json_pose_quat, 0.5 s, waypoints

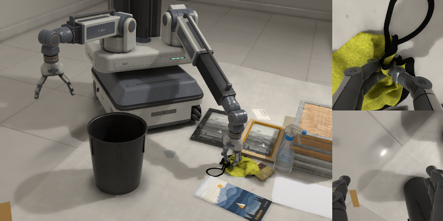R 303 -529 320, 0 0 -100, 0 100 0, 126, tips 0 -75 146, 12 74 147, -12 74 147. L 652 180 19, 0 -1 -100, -89 -45 0, 0, tips 0 6 146, 12 -6 147, -12 -7 147. Camera 1830 -712 1062, -80 37 -48, 40 92 5
{"right": {"position": [0.303, -0.529, 0.320], "rotation": [0.001, 0.000, -1.000, -0.001], "gripper": 0.126, "thumb": [0.000, -0.075, 0.146], "index": [0.012, 0.074, 0.147], "middle": [-0.012, 0.074, 0.147]}, "left": {"position": [0.652, 0.180, 0.019], "rotation": [0.002, 0.853, -0.522, 0.004], "gripper": 0.000, "thumb": [0.000, 0.006, 0.146], "index": [0.012, -0.006, 0.147], "middle": [-0.012, -0.007, 0.147]}}

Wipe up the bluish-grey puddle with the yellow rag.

{"left": {"position": [0.651, 0.181, 0.040], "rotation": [0.002, 0.850, -0.526, 0.004], "thumb": [0.000, -0.017, 0.132], "index": [0.012, 0.012, 0.137], "middle": [-0.012, 0.011, 0.138]}}
